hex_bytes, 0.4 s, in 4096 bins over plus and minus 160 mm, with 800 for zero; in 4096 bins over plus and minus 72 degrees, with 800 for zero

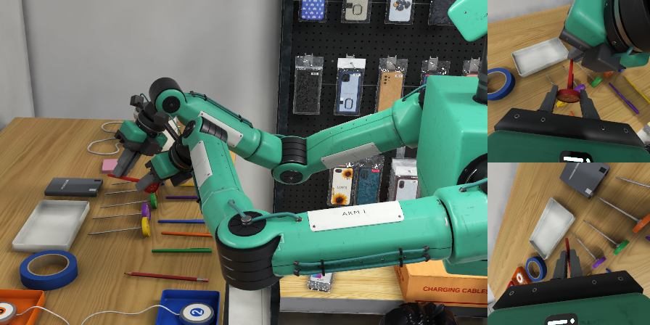R -269 622 1355, -53 85 -7, 59 42 69, 7. L -194 620 1292, -61 68 41, 62 9 78, 43. Camera 750, 1 40 92, 100 -2 0

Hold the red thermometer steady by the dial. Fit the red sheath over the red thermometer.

7FE7FA7EE8028037F6AF77F98027E9800800800B28
